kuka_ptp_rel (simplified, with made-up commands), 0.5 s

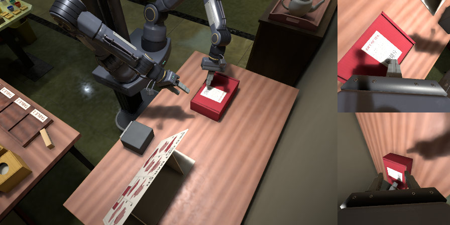R joints 24 7 23 136 25 -1 51, 430 -180 186, 63 28 -73, -77 4 -64, 60. L joints -3 48 22 90 -18 44 -27, 496 -21 122, 0 -41 -91, -85 -48 22, 0. Torso joints 498. Base. Camera 739 -731 955, -33 45 -83, 86 50 -7

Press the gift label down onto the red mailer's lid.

R: PTP_REL {A1 0.41, A2 0.21, A3 0.36, A4 -0.02, A5 -0.10, A6 -0.15, A7 -0.01}
L: PTP_REL {A1 5.51, A2 -8.72, A3 3.12, A4 1.68, A5 2.58, A6 7.07, A7 -3.90}
L: GRIP(48.8)
